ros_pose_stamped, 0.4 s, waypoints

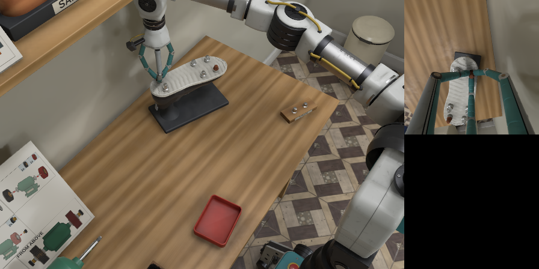R 737 -60 186, 0 0 -100, 77 -64 0, 9, tips 0 -11 199, 9 5 199, -10 5 199. Base. Camera 113 537 1071, 35 -47 -81, -78 -63 3
pose: {position: {x: 0.7366, y: -0.0604, z: 0.1860}, orientation: {x: 0.906, y: 0.424, z: 0.000, w: 0.001}}
gripper: {position: 0.0088}
thumb: {thumb_x: 0.0000, thumb_y: -0.0109, thumb_z: 0.1987}
index: {index_x: 0.0095, index_y: 0.0053, index_z: 0.1993}
middle: {middle_x: -0.0096, middle_y: 0.0048, middle_z: 0.1992}
base: {forward: 0.0000, left: 0.0000, turn_left: 0.000}

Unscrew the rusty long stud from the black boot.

pose: {position: {x: 0.7371, y: -0.0605, z: 0.1858}, orientation: {x: 0.741, y: 0.671, z: -0.001, w: 0.004}}
gripper: {position: 0.0000}
thumb: {thumb_x: 0.0000, thumb_y: -0.0033, thumb_z: 0.1961}
index: {index_x: -0.0003, index_y: -0.0012, index_z: 0.1954}
middle: {middle_x: 0.0022, middle_y: -0.0006, middle_z: 0.1945}
